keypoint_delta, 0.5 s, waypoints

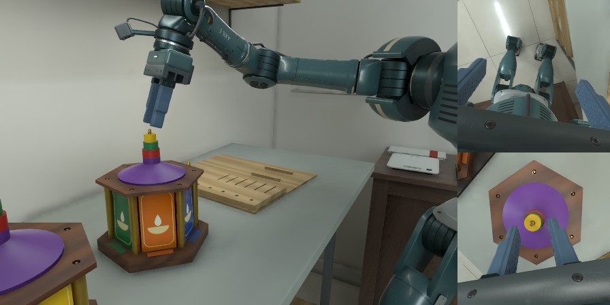R -136 98 604, -27 95 -14, -49 -1 87, 35. L 235 -106 399, 0 100 0, -48 0 88, 110. Base. Camera 345, 0 26 97, 100 -1 0

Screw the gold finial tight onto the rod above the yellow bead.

R495478567517504502512505510 L500500500 B500500500
